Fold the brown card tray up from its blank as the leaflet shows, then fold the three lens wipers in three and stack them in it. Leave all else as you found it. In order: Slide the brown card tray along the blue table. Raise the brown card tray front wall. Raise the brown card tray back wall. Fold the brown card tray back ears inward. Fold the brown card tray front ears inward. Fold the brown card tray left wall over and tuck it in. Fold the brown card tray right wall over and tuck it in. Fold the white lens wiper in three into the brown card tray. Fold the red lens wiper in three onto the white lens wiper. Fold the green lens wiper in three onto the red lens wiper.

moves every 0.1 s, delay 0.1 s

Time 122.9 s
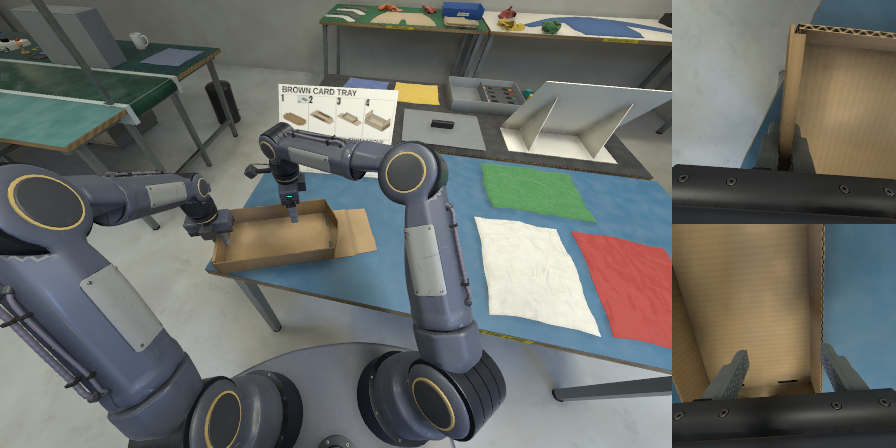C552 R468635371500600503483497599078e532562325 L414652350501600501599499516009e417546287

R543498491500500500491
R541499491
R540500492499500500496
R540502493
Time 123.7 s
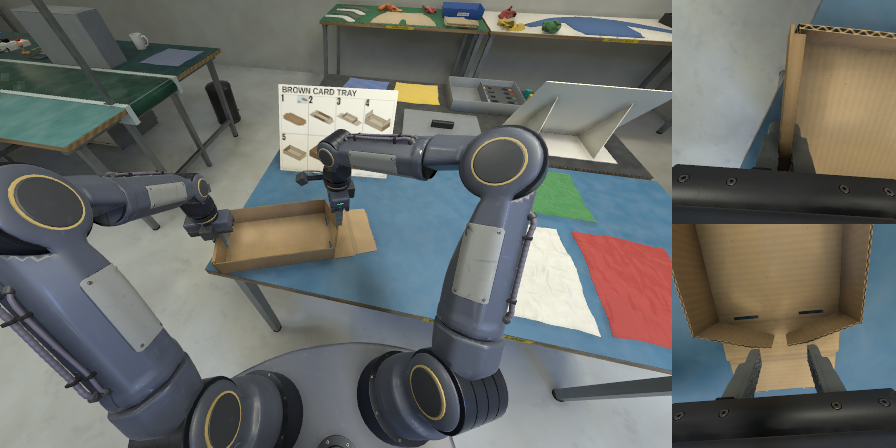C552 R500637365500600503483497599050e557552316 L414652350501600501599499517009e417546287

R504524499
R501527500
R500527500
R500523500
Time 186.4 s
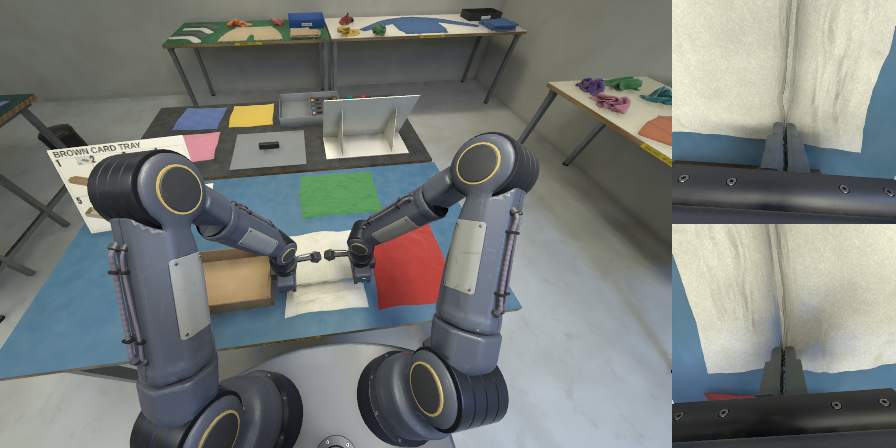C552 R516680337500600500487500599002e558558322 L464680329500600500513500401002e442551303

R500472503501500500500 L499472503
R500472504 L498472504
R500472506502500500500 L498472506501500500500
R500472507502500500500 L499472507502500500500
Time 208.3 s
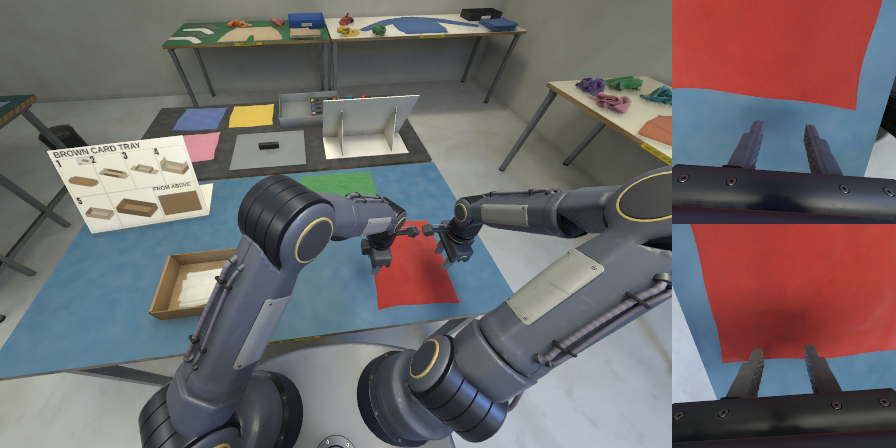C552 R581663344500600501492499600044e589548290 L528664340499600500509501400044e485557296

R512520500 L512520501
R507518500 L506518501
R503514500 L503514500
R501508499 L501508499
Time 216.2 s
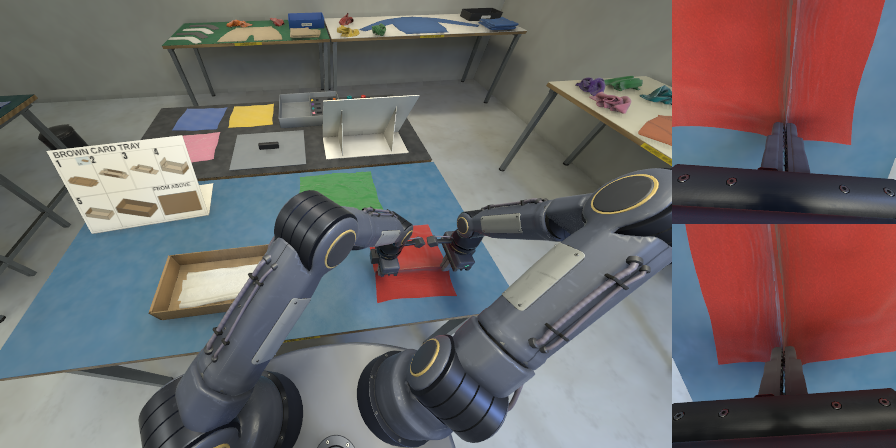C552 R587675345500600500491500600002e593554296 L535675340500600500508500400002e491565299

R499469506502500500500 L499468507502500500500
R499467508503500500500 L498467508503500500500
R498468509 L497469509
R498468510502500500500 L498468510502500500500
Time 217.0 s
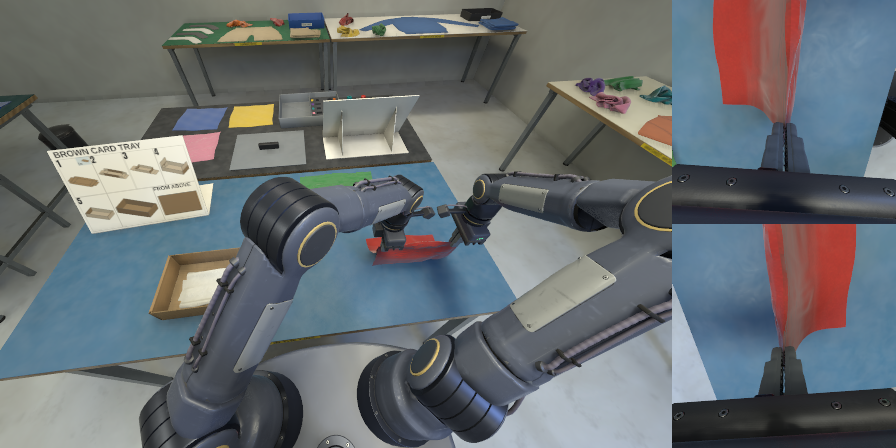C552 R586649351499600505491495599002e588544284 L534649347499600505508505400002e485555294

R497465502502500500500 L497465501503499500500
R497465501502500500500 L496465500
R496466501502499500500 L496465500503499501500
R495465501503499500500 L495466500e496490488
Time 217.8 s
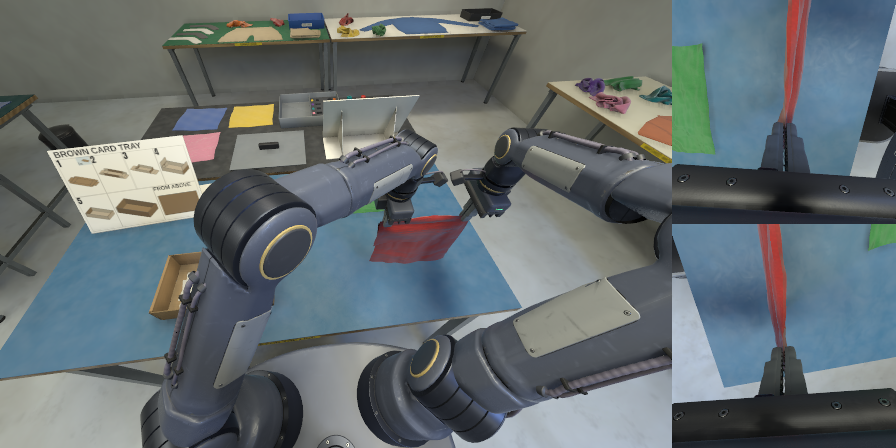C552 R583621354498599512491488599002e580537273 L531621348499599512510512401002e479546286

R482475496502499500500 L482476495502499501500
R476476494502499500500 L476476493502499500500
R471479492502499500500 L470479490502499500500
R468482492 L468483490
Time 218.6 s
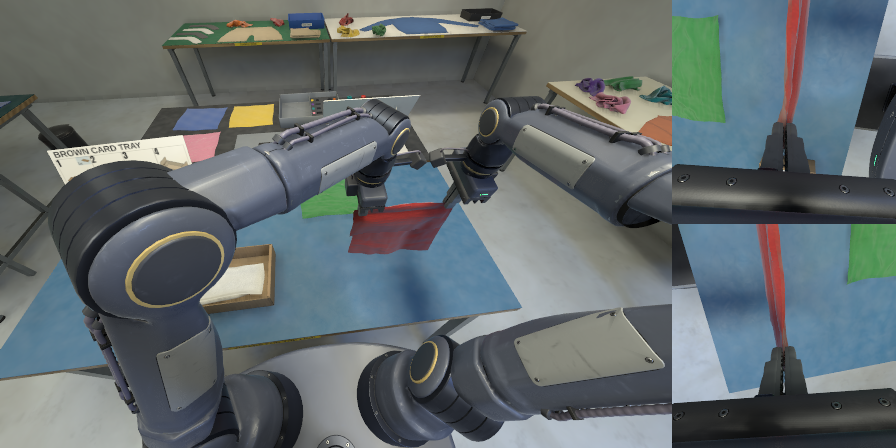C552 R564606350498599516489484598002e575534264 L512606343498599516512516402002e463536275

R470498493 L470499492
R469499493 L469499492
R469499493501499500500 L468499492
R469499493 L469499492
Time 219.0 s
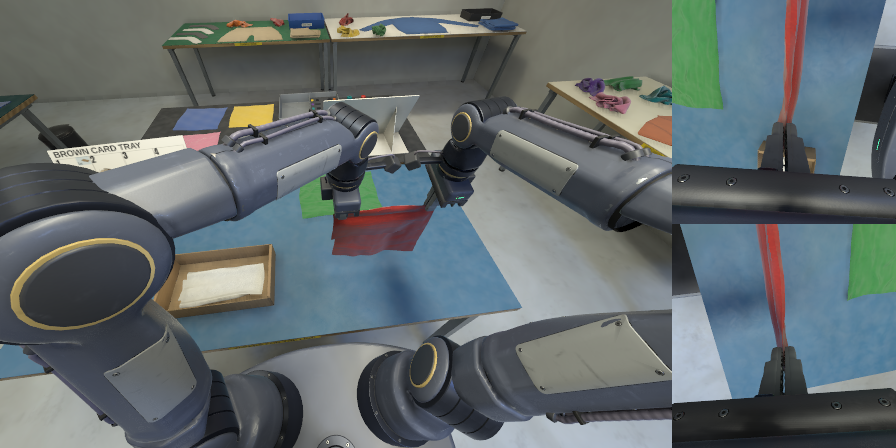C552 R552606347498599516489484598002e575534263 L500606340498599516512517402002e454533270

R469499492 L468499492500499500500
R468499493 L468499492
R467499493 L467499493
R468499493 L468499493
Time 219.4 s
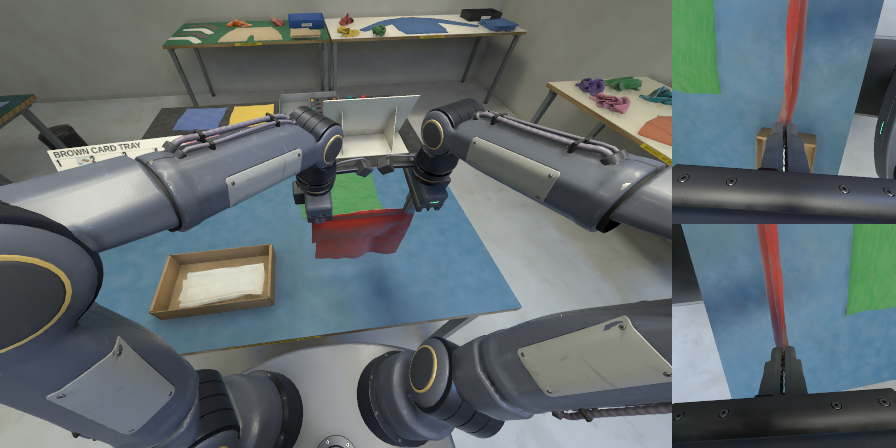C552 R539605344498599517488483598002e575534266 L488606337498599516512517402002e444531265

R468499493 L468499493
R467499492 L467499492
R467499492 L466499492
R467499493e501505524 L467499492
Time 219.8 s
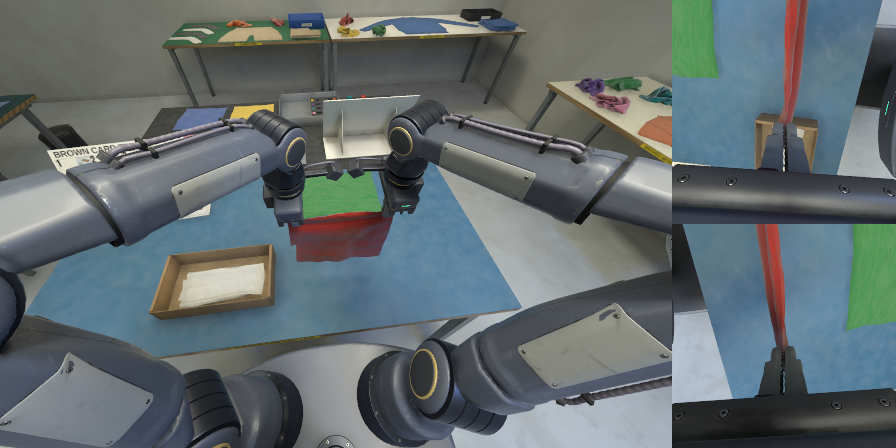C552 R526605342498599517488483598002e576535272 L474606335498599516512517402002e436531260

R467499493 L467499493
R468499494 L467499493
R467499493 L467499493
R467499492 L467499492
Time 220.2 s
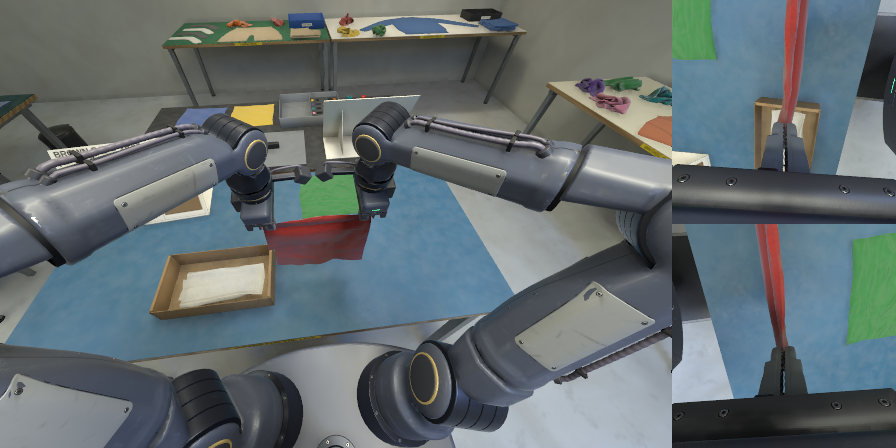C552 R512605339498599517488483598002e575537282 L461606332498599516512516402002e428531254

R467499492500499500500 L466500492
R467499493 L466499493
R467500493 L466499493500499500500
R467500493 L467499493
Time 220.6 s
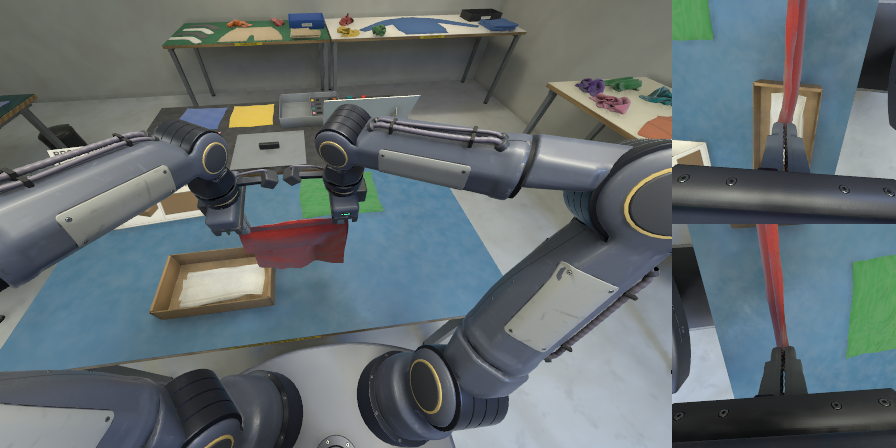C552 R499605336498599517487483598002e570539292 L447606329498599516512517402002e422533247

R467499492 L467500492
R467499493 L467500492
R468499493 L467499493
R469499493 L468499493
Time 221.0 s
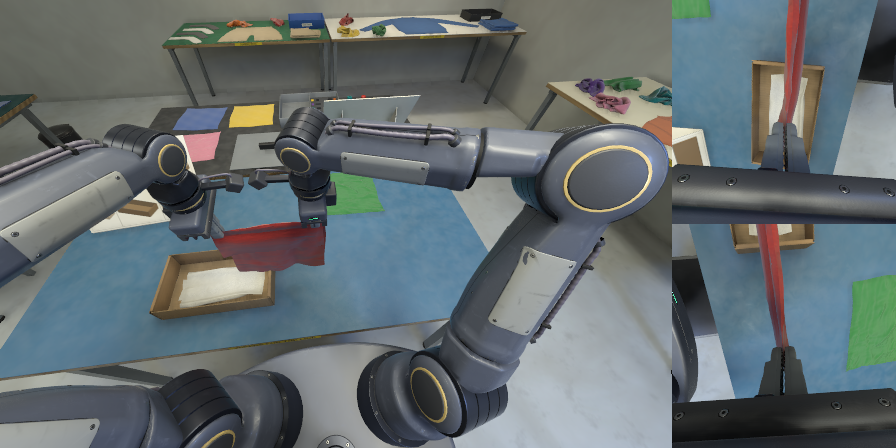C552 R485605334498599517487483598002e561541301 L433606326498599516513517402002e418534241

R468499492 L468499492
R469499492 L469499492
R468500492e473507513 L468499492
R468500493 L467500493
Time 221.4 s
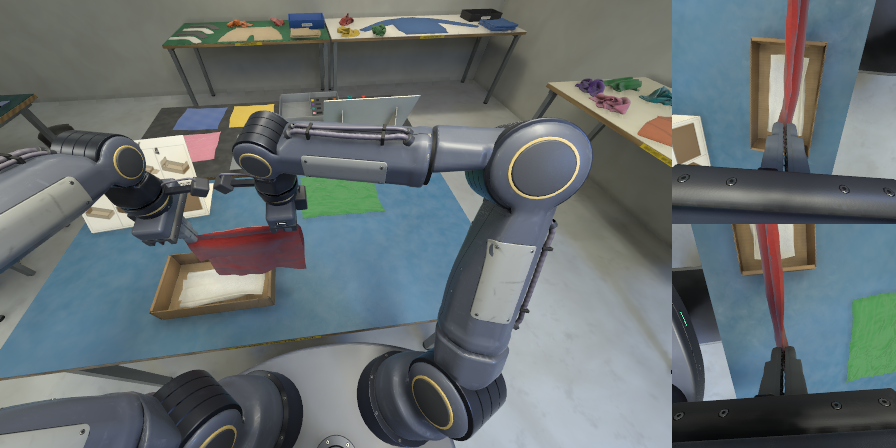C552 R472605331498599517487483598002e550543306 L420606324498599516513517402002e415536237

R467500493 L466500493500499501500e495503493
R465500492 L465500492e496503494
R466501492 L466501492
R466502492 L466502492
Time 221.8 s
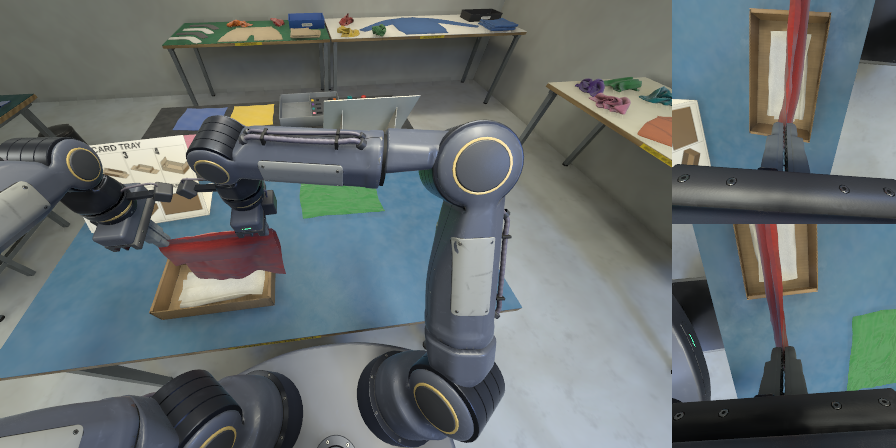C552 R458605328498599517487483598002e537546310 L406606321498599516514517402002e414537234

R469502492 L469502492
R472503492 L471502492
R475504492 L475503492
R479506492 L479506493
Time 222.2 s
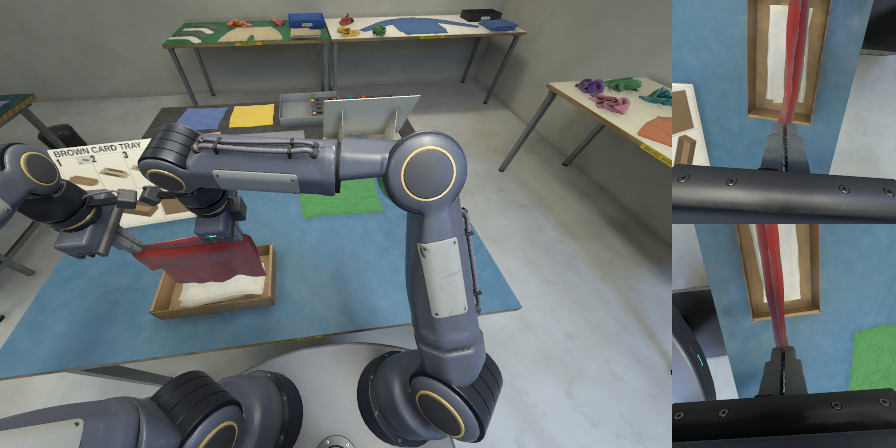C552 R444606325498599517487483598002e524550310 L392607318498599516514516402002e415536234

R485511494 L485512494
R490516495 L489516494
R494517496 L493516496
R496513497 L496513497
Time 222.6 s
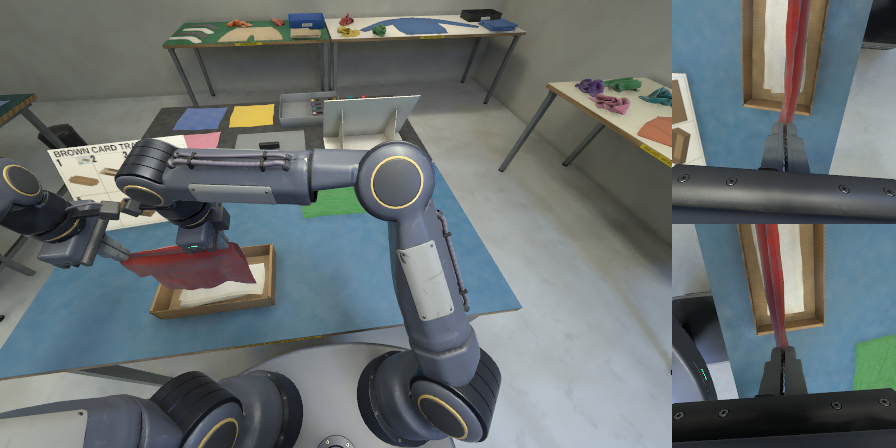C552 R437611323498599517487483598002e516552310 L385612315498599516514516402002e416536235

R499507498 L499507498
hold
hold
hold
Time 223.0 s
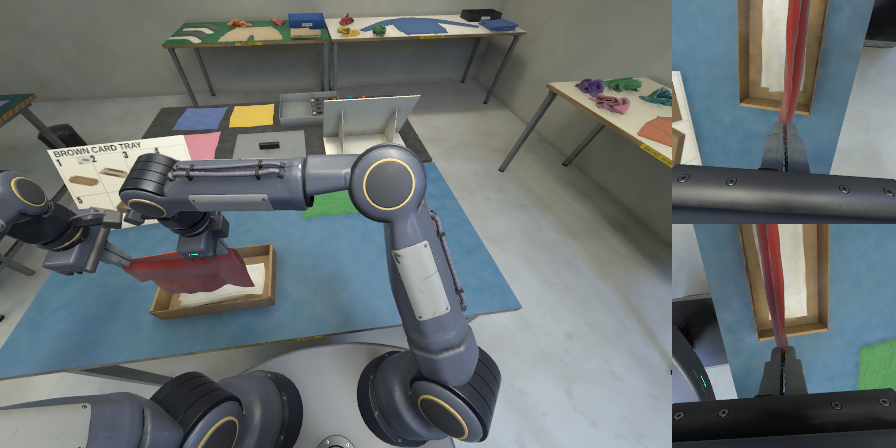C552 R435615322498599517487483598002e515554310 L384616315498599516514516402002e416535237

hold
hold
R503499499 L503499499
hold
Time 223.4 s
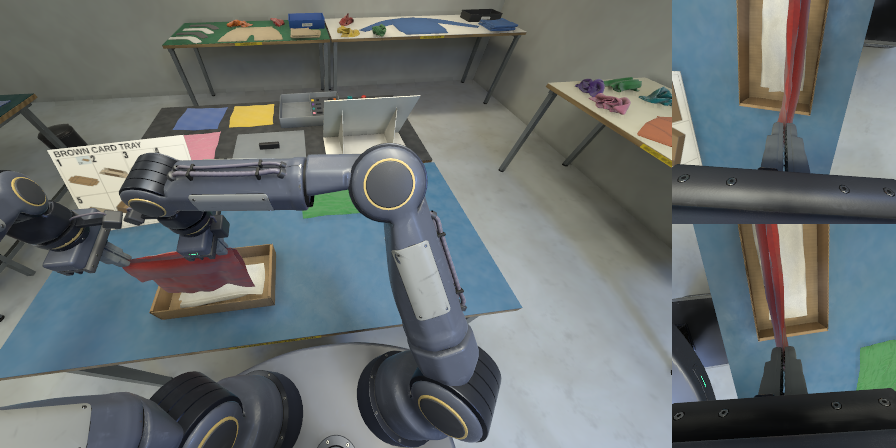C552 R435615322498599517487483598002e515553310 L384616315498599516514516402002e416535237

R503499499
hold
hold
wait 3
R501503498 L501502498
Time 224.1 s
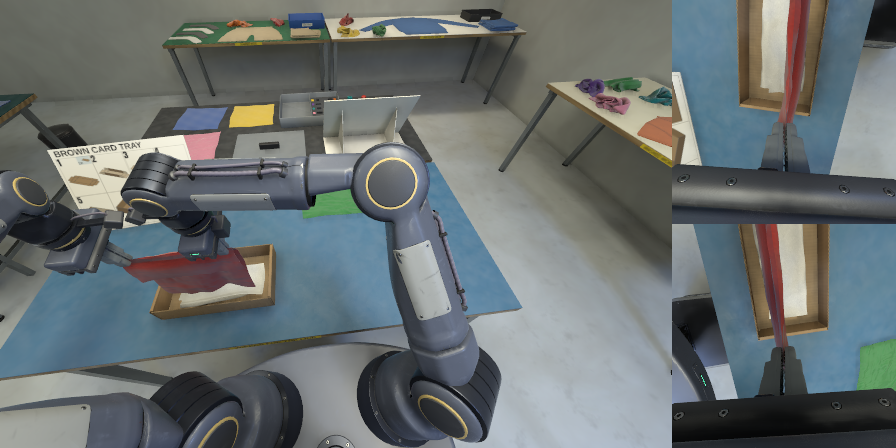C552 R436615322498599517487483598002e516553310 L384616315498599516514516402002e416535236

R501507497e500504504 L502505497501500500500
R501511496 L502510496
R501513496 L502513496501501500500
R501515496 L502515497
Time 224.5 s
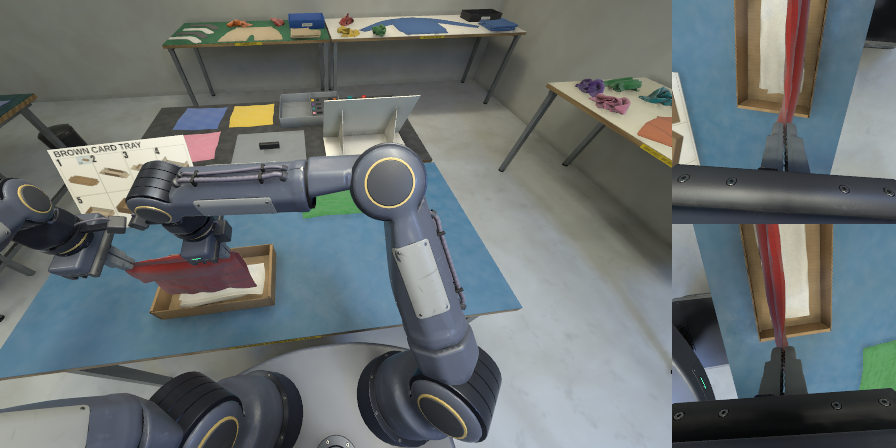C552 R436618321498599517487483598002e516554311 L384619314498599517514517402002e416535236

R501516498500499501500 L501515498
R501516499 L501515500
R501516501 L501515502
R500515504 L501514505
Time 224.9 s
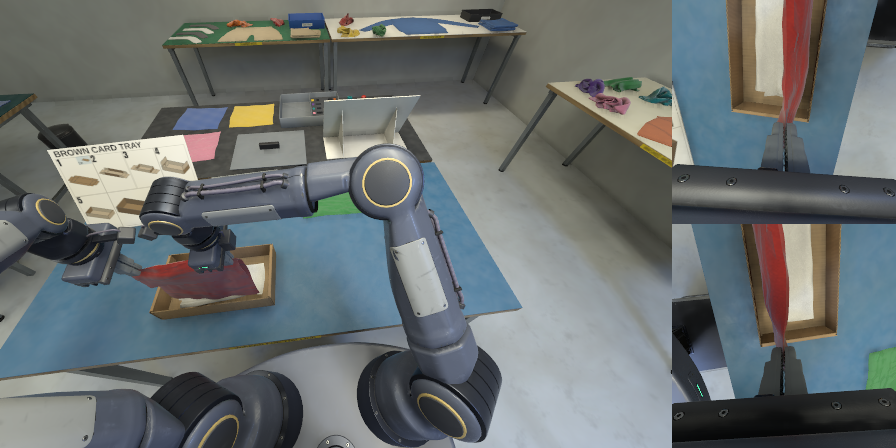C552 R436625321497599517486483598002e515555313 L384625314498598517513517402002e417535239

R500514507 L500513507
R500512509501500500500 L500512509
R500512509 L500511510
R499511510 L499510510
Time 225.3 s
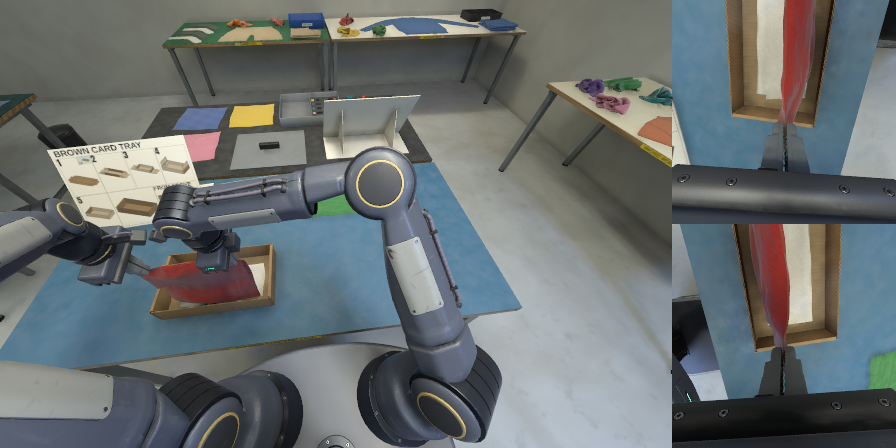C552 R435631324497598517486483598002e514558314 L384631317498598517513517402002e420533248

R500510512 L499509511
R500510512 L500509512
R499510511 L500510512e506502526
R499510511 L500510511
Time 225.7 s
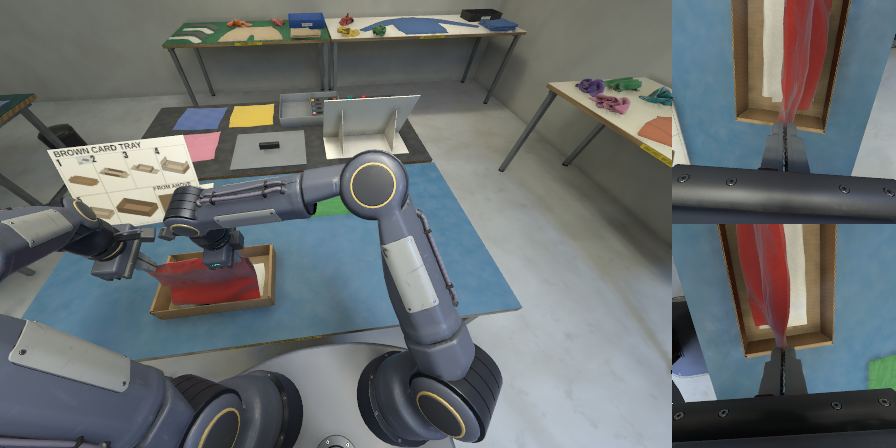C552 R435636329497598517486483598002e513560316 L383636322498598517513517402002e422534258

R500510511 L500510510
R500511511 L500509511
R499510511 L499509511
R499510512 L500509511
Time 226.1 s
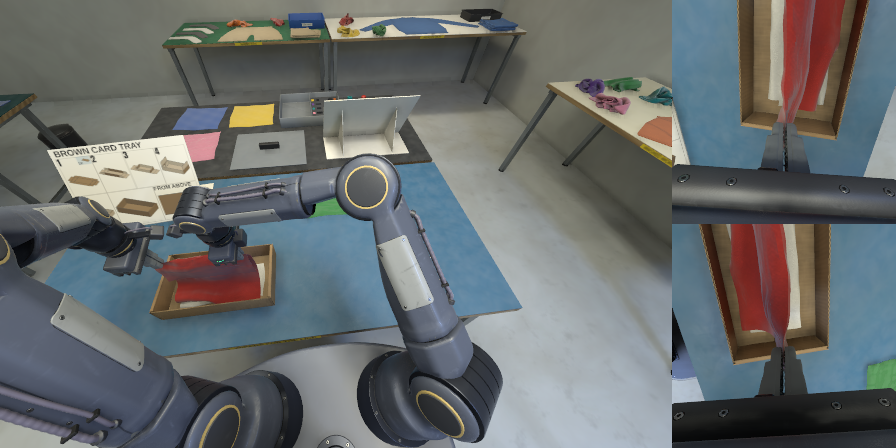C552 R434641334497598517486483598002e512564318 L383640327498598517513517402002e424535267

R499510512 L499510511
R500510512e497512508 L500510512
R500510511 L499509511
R500510512 L500509512
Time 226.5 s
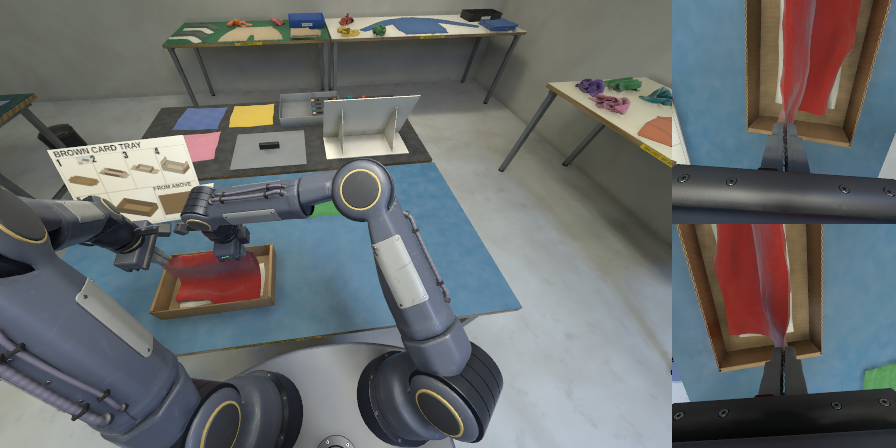C552 R433645339497598517486483598002e511567321 L382645332498598517513517402002e423537274

R499509512 L500508512501500500500
R499509512501500500500 L500509512
R499508512 L499508512
R499509512 L499508513501500501500
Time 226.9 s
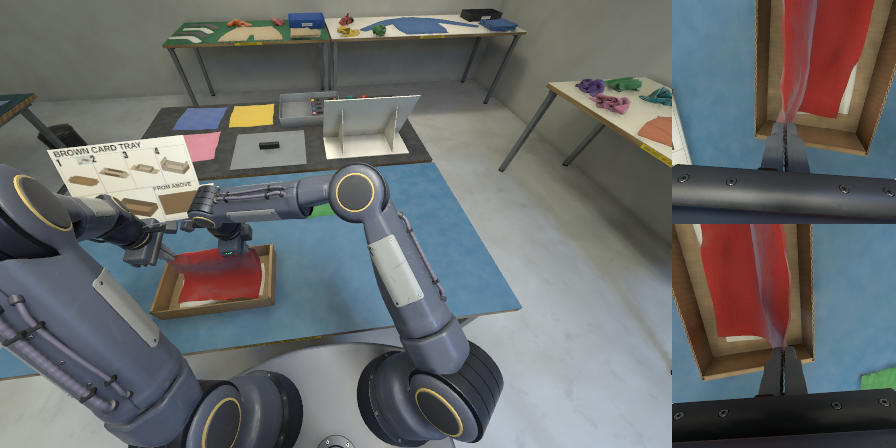C552 R432649344497598518486482597002e510571322 L381649337498598518513518402002e422540280

R500509513501500500500 L499508513502500501500
R500508511502500501500 L500507511
R500506509502500501500 L500507508502500500500
R500505506502500500500 L500505506
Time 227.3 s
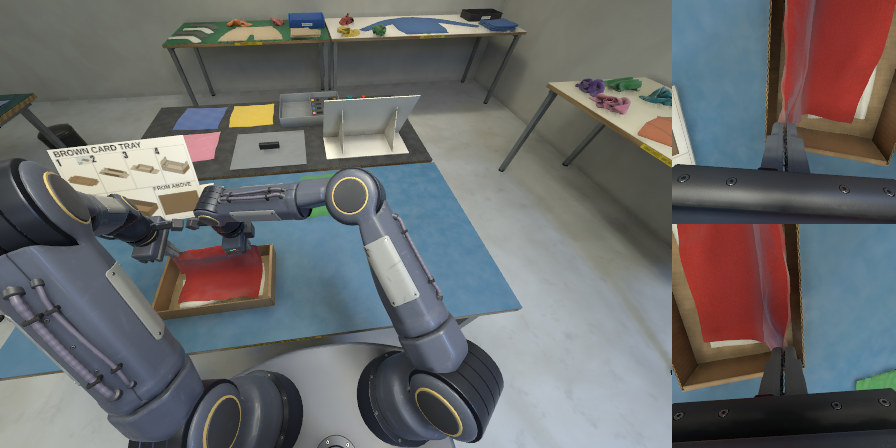C552 R432653349497598519486480597002e508574324 L381653342497598519513519403002e421543285

R500503505 L500503504
L501501502501500500500
hold
hold
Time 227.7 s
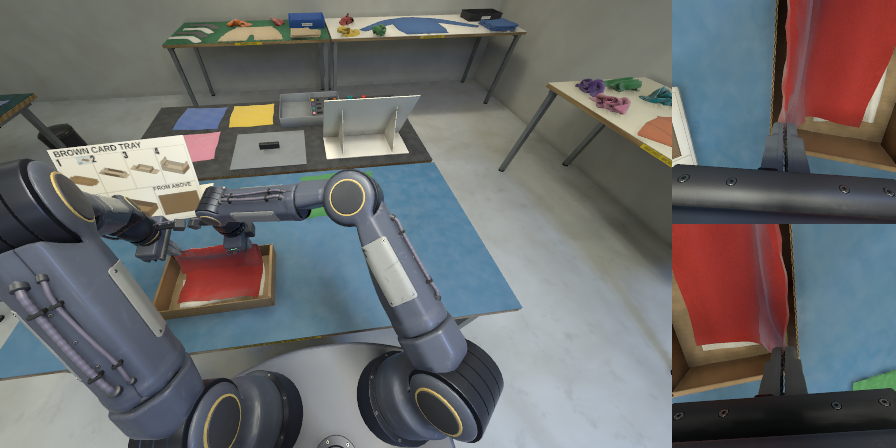C552 R432654351497598520486479597002e507576324 L380654344498598521513521403002e420545287

hold
hold
R502502494501500501500 L502500494501500500500
R503504487502500501500 L502502487502500501500
R504505481503500500500 L503504481503500501500
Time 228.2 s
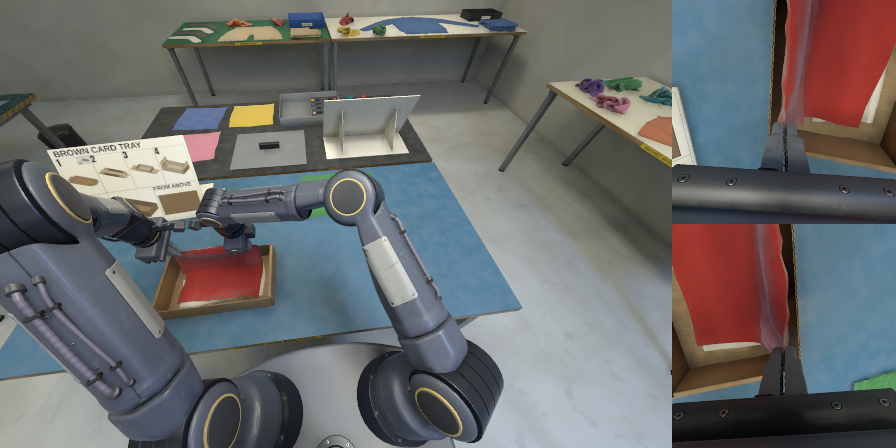C552 R432655349496598521486479597002e508575324 L381655343498598522513522403002e420544286

R503505479503500500500 L503506479e497496490
R503508479502500500500 L504508479502500500500e496497492
R503511479502500501500 L504510480502500500500
R504512482 L503512482
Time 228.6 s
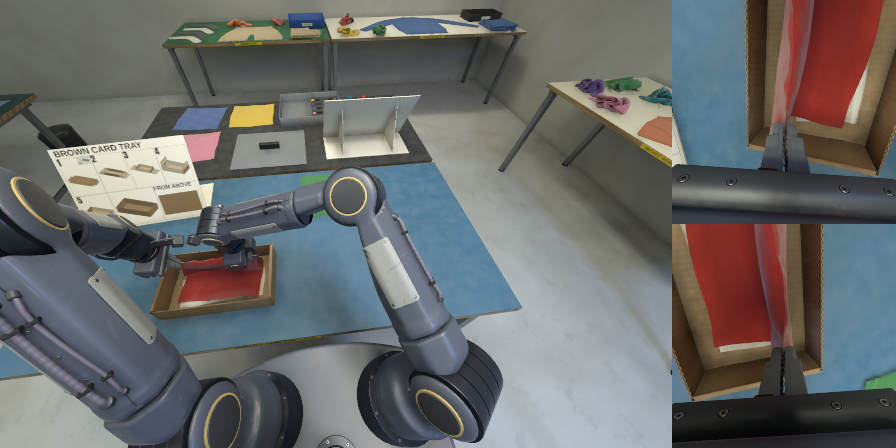C552 R433658342496597525486475596002e508572322 L382658335497597525513525404002e419542282

R503514483 L503514483
R503514486e496505501 L503514485
R502512488e496506501 L502512488
R502509490 L502509491
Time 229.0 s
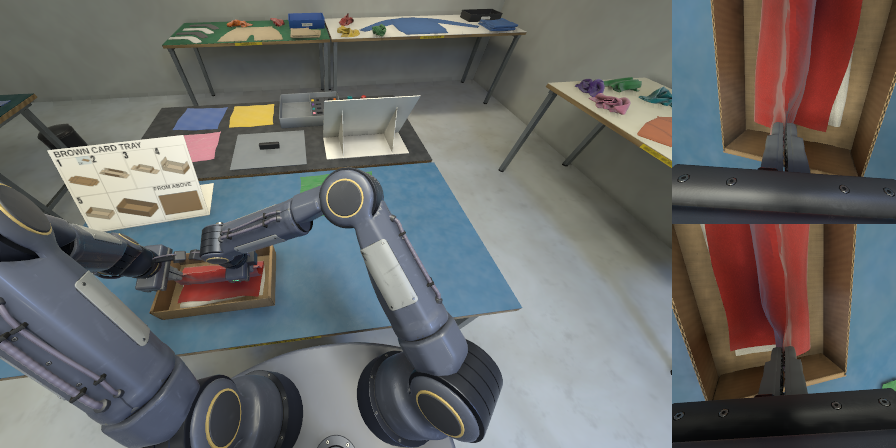C552 R434664335496597526487474596002e506572321 L383664328497597525513526404002e415543280

R502506493 L502506494
R502503496 L502503496
hold
hold
